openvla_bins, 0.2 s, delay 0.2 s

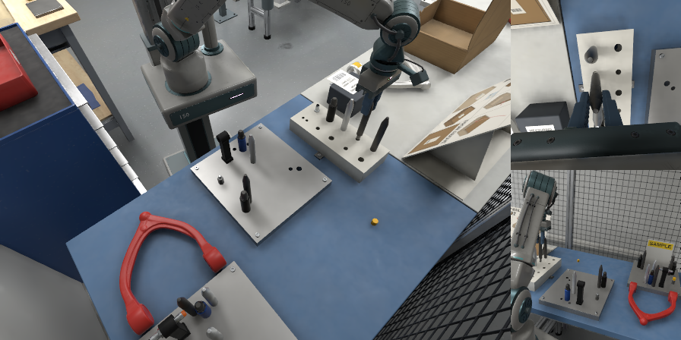R 300 -166 756, 5 58 82, -76 55 -34, 18. Camera 711, -4 -58 -81

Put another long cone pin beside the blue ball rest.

97 118 115 128 128 128 0
